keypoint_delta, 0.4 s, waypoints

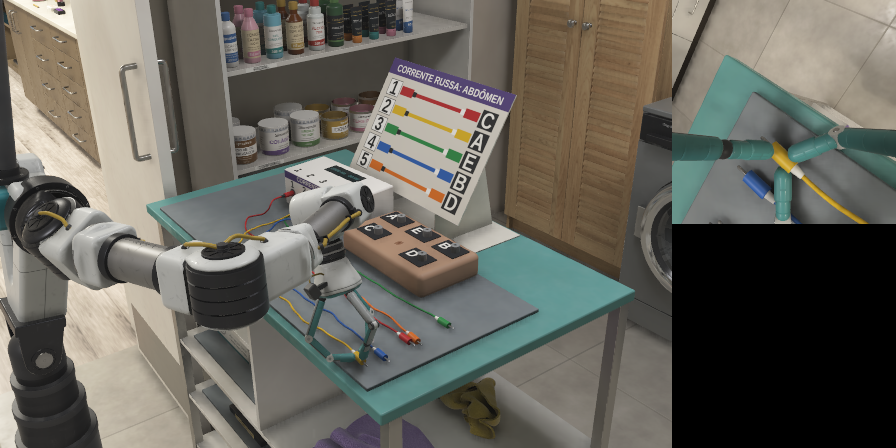R 12 832 1102, 24 91 -35, -51 42 75, 14, tips 0 -17 166, 9 5 167, -12 6 166. Base. Camera 832, -2 44 90, 100 4 0

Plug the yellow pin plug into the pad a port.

R499485500494506511508494490t500505497i493496496m507497497 B500500500
